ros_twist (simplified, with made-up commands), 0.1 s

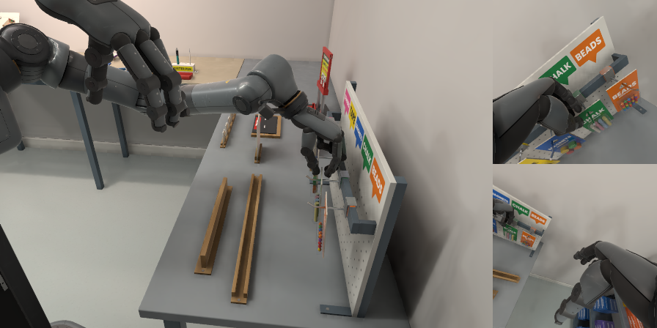R 540 22 486, 0 0 -100, 100 0 0, 96, tips 17 -13 122, 29 106 123, 6 107 125, -18 107 121. L 726 348 247, 12 -4 -99, -98 -17 -11, 8, tips 17 -34 124, 25 -59 125, 6 -58 124, -13 -41 59. Base. Camera 809 -277 638, -32 78 -53, 92 39 1

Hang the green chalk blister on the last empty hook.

right_twist: {linear: {x: 0.000, y: 0.000, z: 0.000}, angular: {x: 0.00, y: 0.00, z: 0.00}}
right_gripper: {position: 0.096}
right_thumb: {thumb_x: 0.000, thumb_y: 0.000, thumb_z: 0.000}
right_index: {index_x: 0.000, index_y: 0.000, index_z: 0.000}
right_middle: {middle_x: 0.000, middle_y: 0.000, middle_z: 0.000}
right_ring: {ring_x: 0.000, ring_y: 0.000, ring_z: 0.000}
left_twist: {linear: {x: 0.000, y: 0.000, z: 0.000}, angular: {x: 0.00, y: 0.00, z: 0.00}}
left_gripper: {position: 0.010}
left_thumb: {thumb_x: 0.000, thumb_y: 0.000, thumb_z: 0.000}
left_index: {index_x: 0.000, index_y: 0.000, index_z: 0.000}
left_middle: {middle_x: 0.000, middle_y: 0.000, middle_z: 0.000}
left_ring: {ring_x: 0.001, ring_y: -0.003, ring_z: 0.013}
cmd_vel: {linear: {x: 0.000, y: 0.000}, angular: {z: 0.00}}
